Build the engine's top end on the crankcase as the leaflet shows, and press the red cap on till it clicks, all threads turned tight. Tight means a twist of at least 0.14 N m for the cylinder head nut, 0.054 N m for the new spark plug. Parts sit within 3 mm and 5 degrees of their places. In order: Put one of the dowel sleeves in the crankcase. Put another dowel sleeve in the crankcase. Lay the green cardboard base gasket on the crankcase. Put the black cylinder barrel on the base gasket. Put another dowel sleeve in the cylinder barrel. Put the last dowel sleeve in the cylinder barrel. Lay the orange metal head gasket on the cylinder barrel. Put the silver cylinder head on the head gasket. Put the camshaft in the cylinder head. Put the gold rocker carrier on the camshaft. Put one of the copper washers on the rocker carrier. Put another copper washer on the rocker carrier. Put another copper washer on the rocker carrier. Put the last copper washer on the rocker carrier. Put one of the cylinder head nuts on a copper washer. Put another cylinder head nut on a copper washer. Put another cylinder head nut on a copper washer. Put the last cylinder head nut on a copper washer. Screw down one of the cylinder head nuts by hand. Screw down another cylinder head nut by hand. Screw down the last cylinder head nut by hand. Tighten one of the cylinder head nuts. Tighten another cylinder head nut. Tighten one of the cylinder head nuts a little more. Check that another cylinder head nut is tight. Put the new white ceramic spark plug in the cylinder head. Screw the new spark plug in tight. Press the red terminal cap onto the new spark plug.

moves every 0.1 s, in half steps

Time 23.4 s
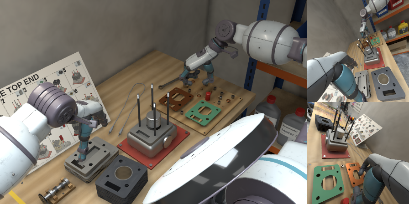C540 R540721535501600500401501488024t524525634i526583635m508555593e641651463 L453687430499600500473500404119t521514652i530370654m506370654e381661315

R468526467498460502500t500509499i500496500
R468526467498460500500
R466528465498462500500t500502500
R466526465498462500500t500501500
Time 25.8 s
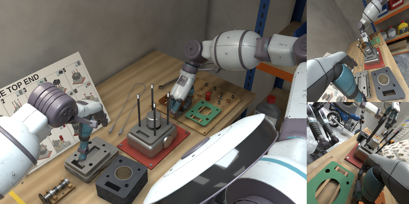C540 R526739514500600499435499424010t524537633i526580635m509554593e619646474 L453687430500600500473500404119t521514652i530370654m506370654e381661315

hold
hold
hold
hold
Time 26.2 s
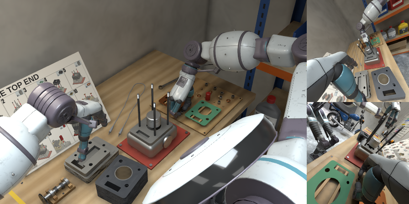C540 R525740514500600499435499424010t524537633i526580635m509554593e619646474 L453687430500600500473500404119t521514652i530370654m506370654e381661315

R500504500
R500506500
R500508500
R500508500
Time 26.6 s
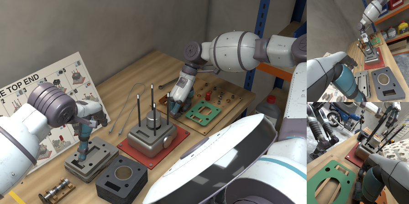C540 R525741514500600499435499424010t524537633i526580635m509554593e619646474 L453687430500600500473500404119t521514652i530370654m506370654e381661315

R500510500
R500500500
hold
hold
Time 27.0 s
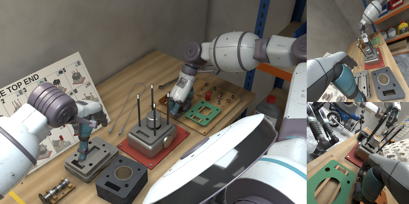C540 R525741514500600499435499424010t524536633i526580635m509554593e619646475 L453687430500600500473500404119t521514652i530370654m506370654e381661315

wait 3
Rt500502500i500498500
Rt500504500i500495500
Rt500504500
Rt500503500i500495500
